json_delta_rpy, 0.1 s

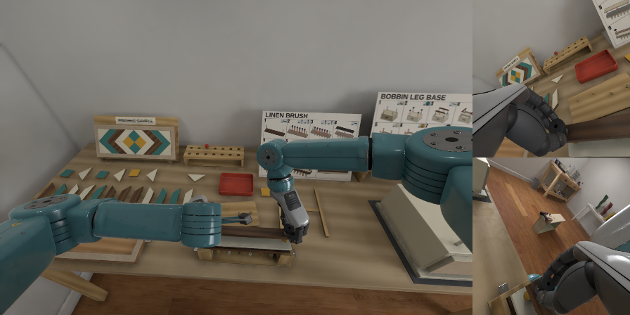R 390 -128 931, 0 0 -100, -90 -44 0, 19, tips 14 29 124, 22 65 125, 4 63 124. L 391 108 933, 1 0 -100, -88 -48 -1, 19, tips 16 -29 124, 20 -65 125, 4 -61 124. Base. Camera 133 5 1425, 74 4 -67, 5 -100 0

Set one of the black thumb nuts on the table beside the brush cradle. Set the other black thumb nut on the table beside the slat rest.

{"right": {"grip": 0.04}, "left": {"position": {"x": -0.5, "y": -0.4, "z": 0.1}, "grip": 0.04}}
